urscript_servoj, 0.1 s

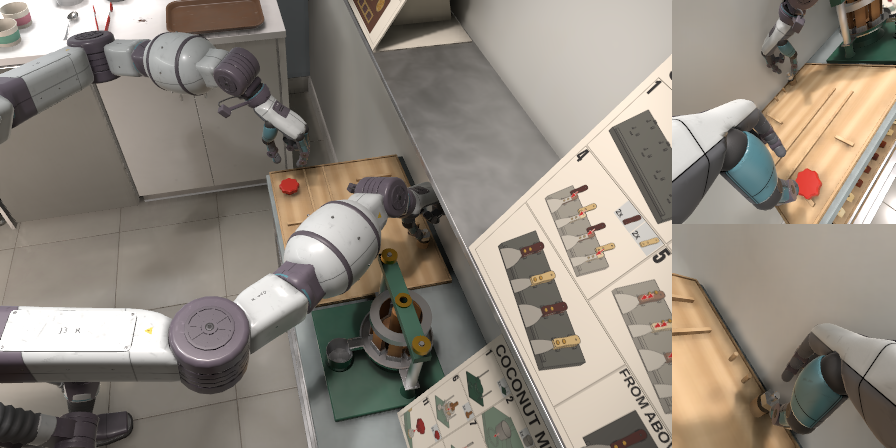R joints 111 15 -88 57 56 -43 24, 1039 36 81, 26 -6 -96, 85 48 21, 22, tips 21 28 153, 22 87 155, 8 55 93. L joints 90 62 -57 109 70 -65 17, 749 287 124, 0 0 -100, -90 43 0, 23, tips 22 -28 153, 22 -88 155, 9 -55 93. Torso joints 418. Base. Camera 633 -705 1027, 16 63 -76, 98 -22 2
servoj([1.9392, 0.2568, -1.5295, 1.0026, 0.9747, -0.7432, 0.4205]) # right
rq_move(207) # right
set_thumb([0.021, 0.028, 0.153]) # right
set_index([0.022, 0.087, 0.155]) # right
set_middle([0.008, 0.055, 0.093]) # right
servoj([1.5781, 1.0829, -0.9942, 1.8943, 1.2142, -1.1391, 0.3027]) # left
rq_move(205) # left
set_thumb([0.022, -0.028, 0.153]) # left
set_index([0.022, -0.088, 0.155]) # left
set_middle([0.009, -0.055, 0.093]) # left
set_torso([0.418])
set_base([0.000, 0.000, 0.0000])

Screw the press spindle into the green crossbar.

servoj([1.9255, 0.2593, -1.5281, 1.0055, 0.9696, -0.7293, 0.4177]) # right
set_index([0.023, 0.088, 0.155]) # right
set_middle([0.009, -0.055, 0.092]) # left
set_base([0.000, 0.000, -0.0004])
